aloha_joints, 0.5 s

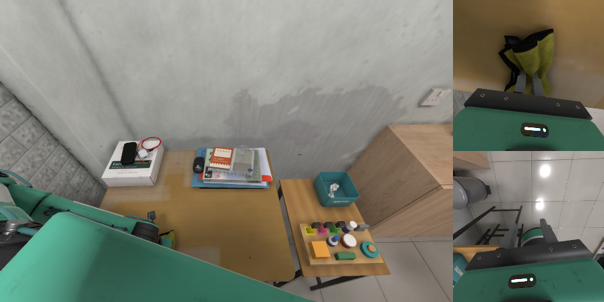R joints 1 93 -40 88 96 -51 57, 375 -695 118, 1 1 -100, -89 -46 -1, 50. L joints 31 68 -99 132 25 -65 100, 213 296 19, 1 2 -100, 31 -95 -1, 11. Torso joints 729. Base. Head 17 49. Camera 126 21 777, 63 20 -75, 29 -96 0
[0.546, 1.192, -1.725, 2.295, 0.435, -1.130, 1.747, 0.10, 0.022, 1.619, -0.697, 1.534, 1.671, -0.892, 1.000, 0.45, 0.729, 0.000, 0.000, 0.000, 0.299, 0.850]

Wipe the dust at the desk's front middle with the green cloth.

[0.605, 0.805, -1.688, 2.202, 0.513, -1.375, 1.879, 0.06, 0.022, 1.620, -0.696, 1.534, 1.672, -0.893, 0.999, 0.45, 0.728, 0.000, 0.000, 0.000, 0.297, 0.850]
